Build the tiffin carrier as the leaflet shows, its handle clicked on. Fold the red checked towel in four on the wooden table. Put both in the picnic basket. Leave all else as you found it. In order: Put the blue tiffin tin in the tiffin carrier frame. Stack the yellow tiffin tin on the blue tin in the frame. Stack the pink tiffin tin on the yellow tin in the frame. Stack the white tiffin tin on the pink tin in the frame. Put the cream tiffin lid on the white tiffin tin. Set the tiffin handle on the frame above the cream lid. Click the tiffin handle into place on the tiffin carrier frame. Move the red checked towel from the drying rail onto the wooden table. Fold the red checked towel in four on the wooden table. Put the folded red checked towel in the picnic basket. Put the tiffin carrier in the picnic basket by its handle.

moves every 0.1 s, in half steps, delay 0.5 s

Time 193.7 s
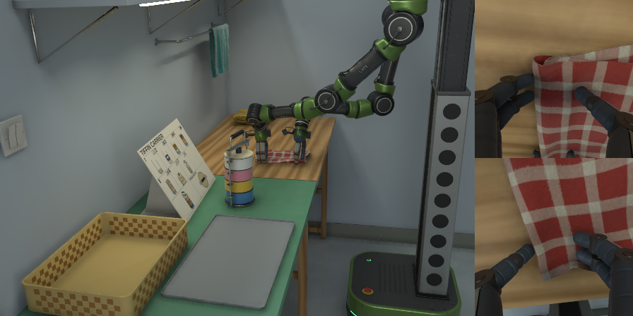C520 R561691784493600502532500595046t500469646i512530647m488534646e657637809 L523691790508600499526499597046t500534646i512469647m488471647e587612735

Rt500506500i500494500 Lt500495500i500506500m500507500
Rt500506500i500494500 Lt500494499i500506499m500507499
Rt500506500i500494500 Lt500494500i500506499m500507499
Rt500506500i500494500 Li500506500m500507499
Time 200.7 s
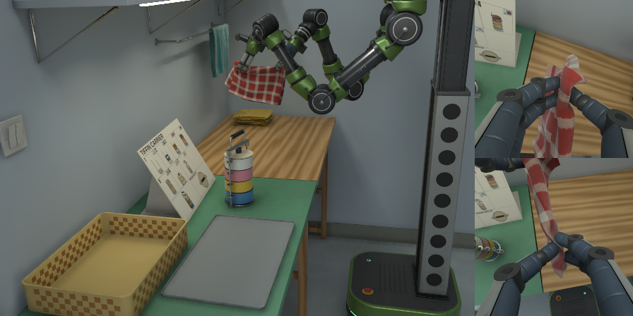C520 R539584757447581525534494594000t500498645i512509650m488518644e614611779 L501584760453584526514479597002t500521644i512500645m488502645e577608717

B507536497
B508540497
R503498499 B508544496
B509548496
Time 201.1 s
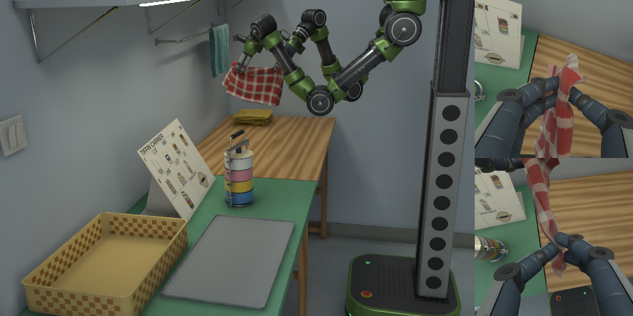C520 R536584751447581525534494594000t500498645i512509650m488518644e611611774 L498584754453584526514478597002t500521644i512500645m488502645e574609712

B510552496
B510555496
B510558495
B511560495
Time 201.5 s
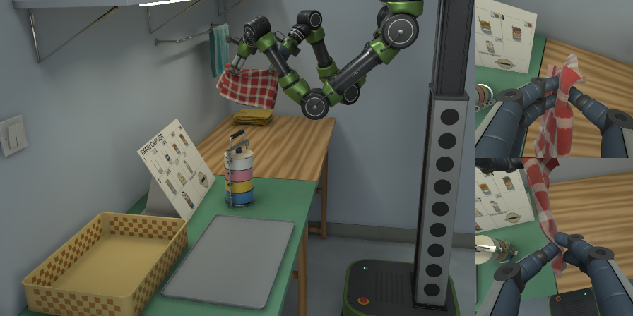C520 R529584737447581526535494593000t500498645i512509650m488518644e603612757 L490584740453584526515478596002t500521644i512500645m488502645e565609695

B512563495
B513565495
B513567494
B513568494
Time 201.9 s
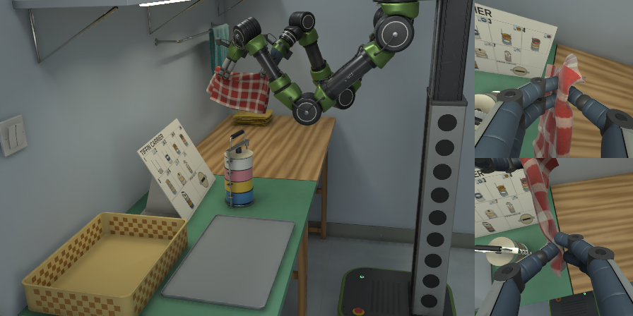C520 R519584719447581526537493593000t500498645i512509650m488518644e594612737 L481584722453584527516478596002t500521644i512500645m488502645e555609676

B513569495
R504498500 B513570495
B513570494
B513571494
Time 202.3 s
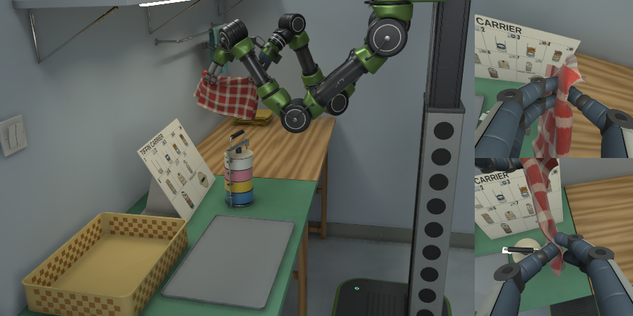C520 R507584697448581527538493592000t500498645i512509650m488518644e582612714 L469584701453584528517478596002t500521644i512500645m488502645e542609653

B513570494
B513570495
B513569495
B513568495
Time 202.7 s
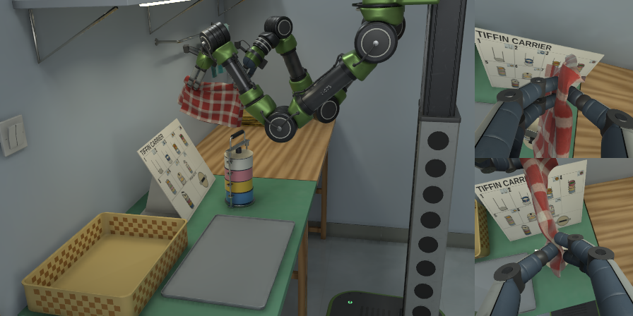C520 R493584673448581528539493592000t500498645i512509650m488518644e568612689 L455584678454584528519478596002t500521644i512500645m488502645e528609629

B513565494
B512563494
B511561495
B511559496
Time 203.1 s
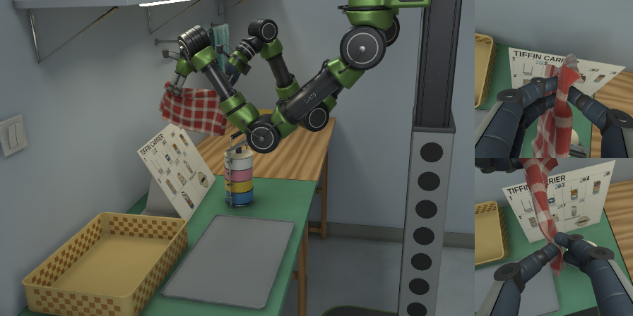C520 R479584649449581529541493591000t500498645i512509650m488518644e554612664 L441584654454584529520478595002t500521644i512500645m488502645e513609604

L503498502 B511556496
B510553496
B509550496
B509546496
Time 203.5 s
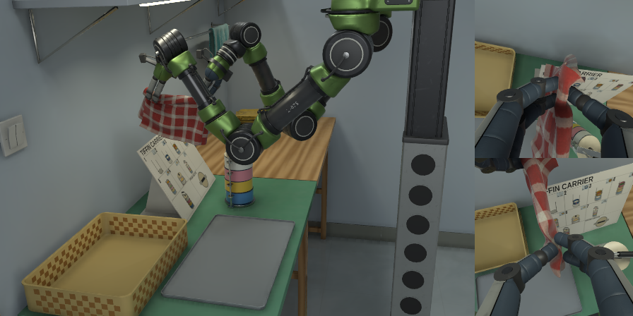C520 R466584628449581530542493590000t500498645i512509650m488518644e542612641 L428584633455584530522478595002t500521644i512500645m488502645e499609582

B508542496
B507538497
B506534497
B505529498
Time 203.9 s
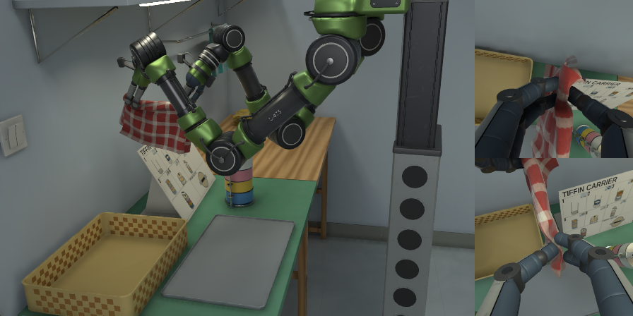C520 R455584611449581530543493590000t500498645i512509650m488518644e533612627 L418584617455584530523478595002t500521644i512500645m488502645e490609568

B504524498
B504520499
B503515499
B502510499
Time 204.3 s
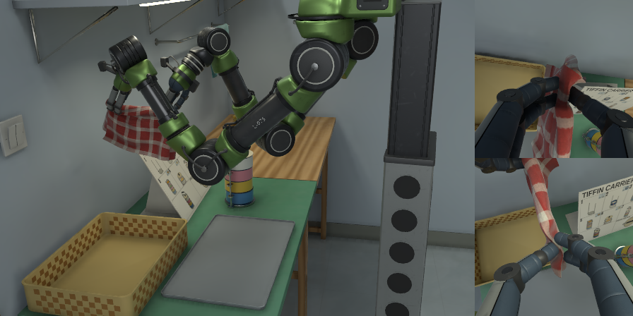C520 R446584597450581531544493589000t500498645i512509650m488518644e524612612 L408584604456584531524478595002t500521644i512500645m488502645e480609554

B501505499
hold
hold
hold
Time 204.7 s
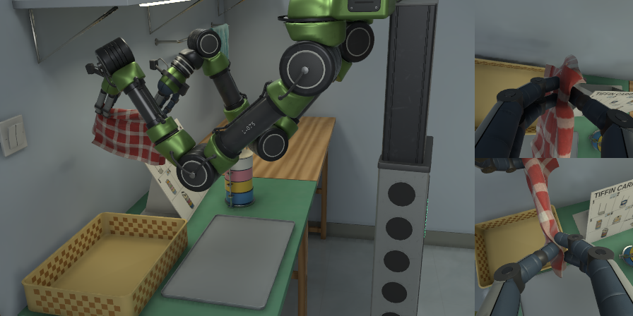C520 R441584588450581531545493589000t500498645i512509650m488518644e518612603 L403584595456584531524478594002t500521644i512500645m488502645e474609545

hold
hold
L503498499
R503498502
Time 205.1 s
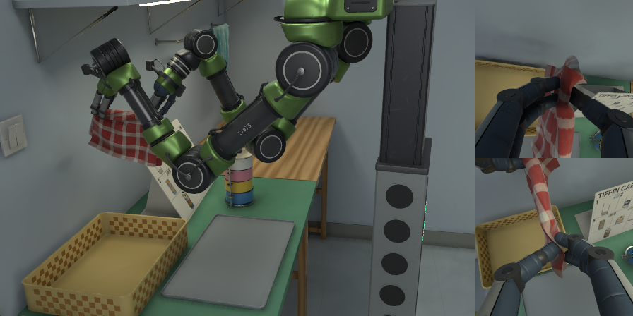C520 R439584586450581531545493589000t500498645i512509650m488518644e517612600 L402584593456584531525478594002t500521644i512500645m488502645e473609543

hold
hold
hold
hold
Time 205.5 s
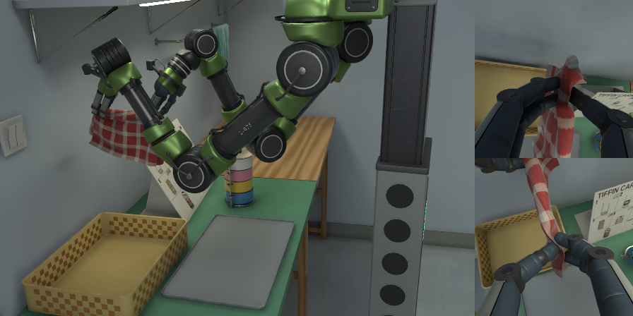C520 R439584586450581531545493589000t500498645i512509650m488518644e517612600 L402584593456584531525478594002t500521644i512500645m488502645e473609543

hold
hold
R503502502 L502502504
R503514507498498496500 L502516508499500497500
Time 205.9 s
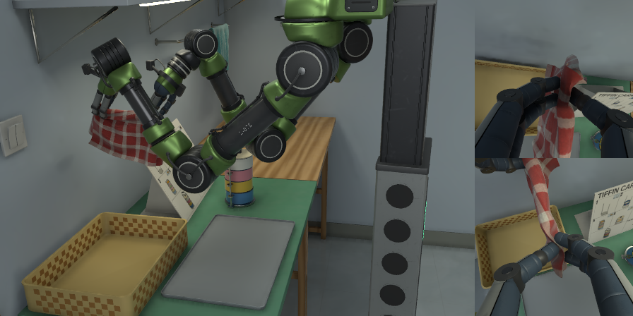C520 R439584587450581531545493589000t500498645i512509650m488518644e517612600 L402584594456584531525478594002t500521644i512500645m488502645e473609543

R501534513497498491500 L501536517496498495500
R499566523494494484500 L499566528493496488500
R498594532491492477500 L498592539489496484500
R496612540488490474500 L497612546487494480500
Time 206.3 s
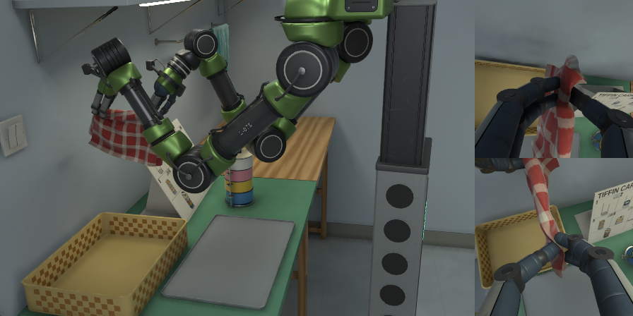C520 R439584587450581531545493589000t500498645i512509650m488518644e517612601 L402584593456584531525478594002t500521644i512500645m488502645e473609543

R496620543486490470500 L496620550487494480500
R495622542487490468500 L496624550487494480500
R496624540488490471500 L496626547489494481500
R497626534490492472500 L497626541490494482500
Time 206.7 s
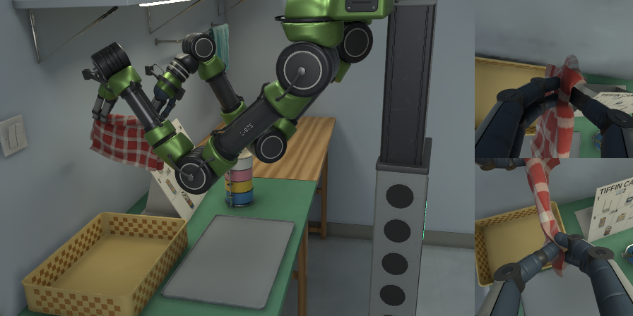C520 R439592589454584528543493590000t500498645i512509650m488518644e519615605 L401591596459587529523479595002t500521644i512500645m488502645e476611544

R498628529492492476500 L497626534494496484500
R499630521495494482500 L498628525496496488500
R500632514499496487500 L499632516501498491500
R501634506 L500632507504498493500
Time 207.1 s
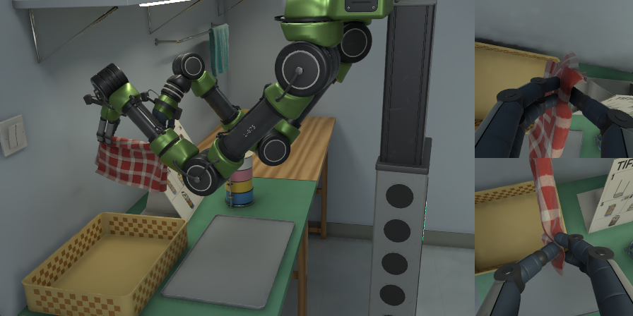C520 R438612596469593520536492593000t500498645i512509650m488518644e523620614 L401612604470593520517485597002t500520644i512500645m488501645e480613548

R502630497503498495500 L501630498508500495500
R500618481507500497500 L497616482511500498500
R495600463511500498500 L494600465515500498500
R489578443513500499500 L486576444521498497500
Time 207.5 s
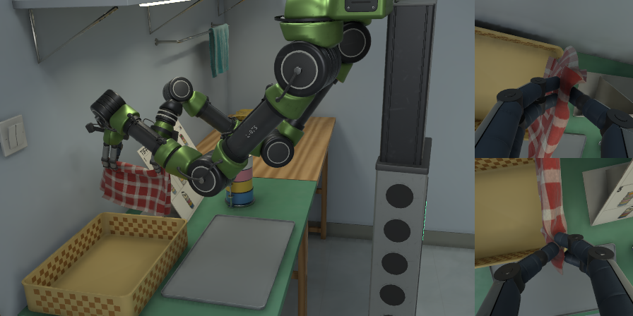C520 R437635600481597514531492595000t500498645i512509650m488518644e528623618 L400635610479597515513487598002t500520644i512500645m488501645e483615548

R486560429515498498500 L483560430527498496500
R484550418515498498500 L481550422528498494500
R483546415515498498500 L481546419525500495500
R482550413515500498500 L479548418525500495500
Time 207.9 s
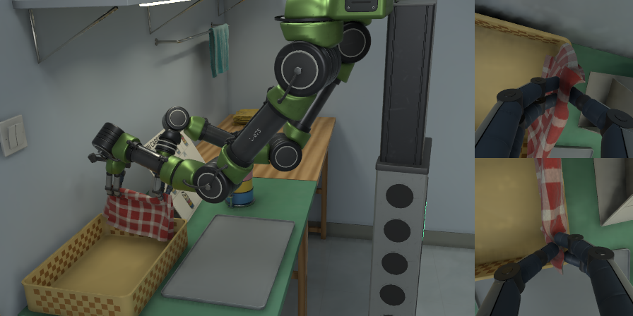C520 R437656600484597516531489595000t500498645i512509650m488518644e533626617 L400656609482596519513483598002t500520644i512500645m488501645e486619544

R481552412514500497500 L478552415522500495500
R480556409514500497500 L478556412522500495500
R480556409513500499500 L478556412519500496500
R482552413510498499500 L480552416517500496500
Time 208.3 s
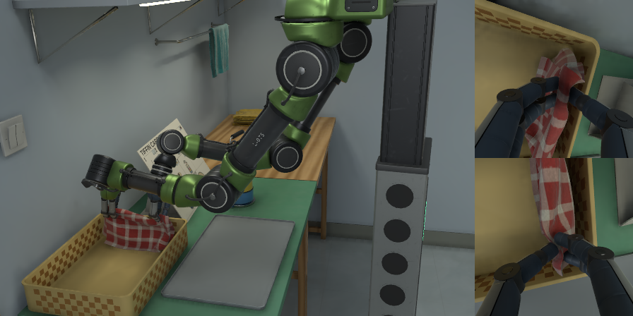C520 R434666590486596523530482594000t500498645i512509650m488518644e530624613 L397667599484594531512470595002t500520644i512500645m488501645e487621538

R486546422507498500500 L484546425514500497500
R489534436504498500500 L487534439
R492524450i500478489 L491522454506500499500m500510495
R497512467t500506495i500488493m500501500 L494510472t500493498i500499499m500500499
